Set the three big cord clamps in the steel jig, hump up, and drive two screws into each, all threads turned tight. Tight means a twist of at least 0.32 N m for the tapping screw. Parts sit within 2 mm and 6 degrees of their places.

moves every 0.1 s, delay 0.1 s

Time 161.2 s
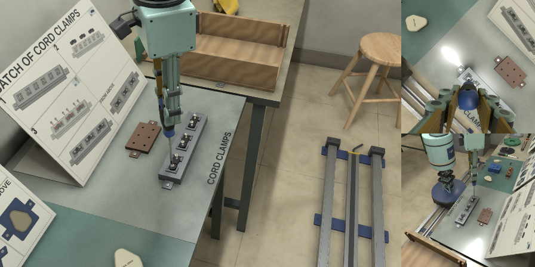C546 R482627394500600500452500587032e529464319

R500502501500461500500
R500502501500464500500
R500504500501481500500
R500507500500500500500
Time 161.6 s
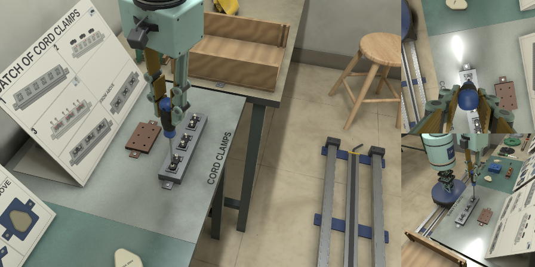C546 R481628394500600500415500553032e529465320

R500505500500520500500
R500505499500534501500
R500505498501540501500
R500505499501542500500
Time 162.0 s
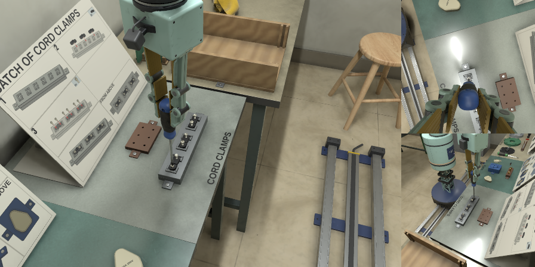C546 R482629394500600500435500576032e529465320

R499505500500542500500
R500505499500542501500
R500505498501542501500
R499505499501542501500
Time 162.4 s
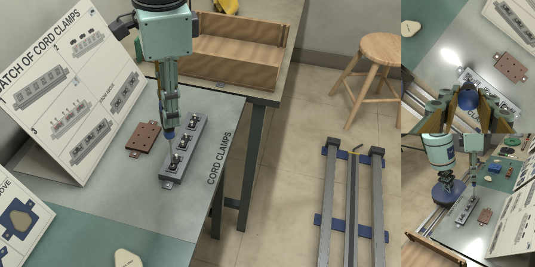C546 R482629393500600500491500600032e528465319

R499505500500542500500
R500505499500542500500
R499505499500542500500
R499505499500542500500
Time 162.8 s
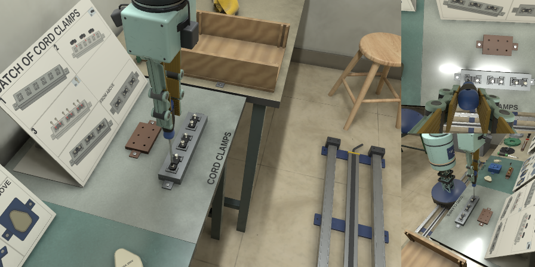C546 R481629393500600500544500590032e528465319

R499505499500542500500
R499505499500542500500
R499505499500542500500
R498505500500542500500
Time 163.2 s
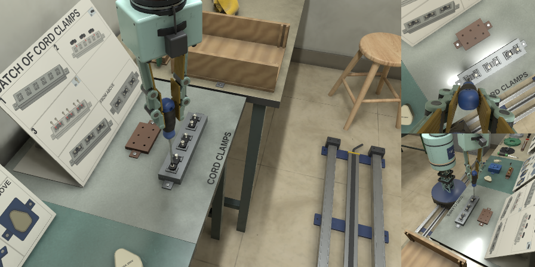C546 R481629393500600501591499541032e528465319

R499505500500542501500
R499505500500541501500
R499505501500542501500
R499505501500542501500
